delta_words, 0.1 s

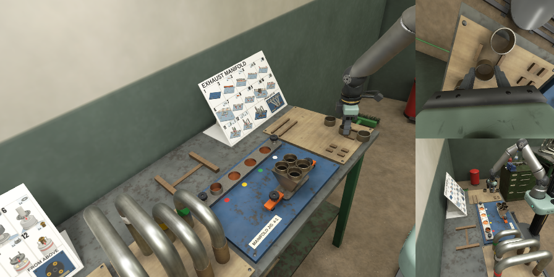R 456 657 857, 0 100 0, -30 0 -95, 44. Base. Camera 675, -10 58 81, 99 16 0

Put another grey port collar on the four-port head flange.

R up 1 close 10 B500500500
